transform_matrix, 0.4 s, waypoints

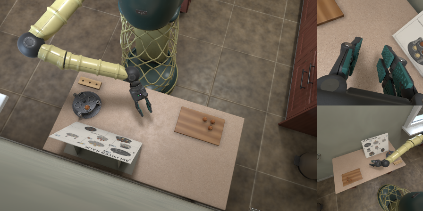R 649 104 124, 54 41 -73, 60 -80 0, 42. Camera 1051 211 1442, -32 -3 -95, -18 98 3
matrix: 0.590 0.597 0.543 0.649 0.436 -0.802 0.407 0.104 0.679 -0.003 -0.734 0.124; gripper: 0.042

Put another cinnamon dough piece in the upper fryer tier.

matrix: 0.552 0.651 0.520 0.633 0.471 -0.759 0.450 0.253 0.688 -0.003 -0.726 0.117
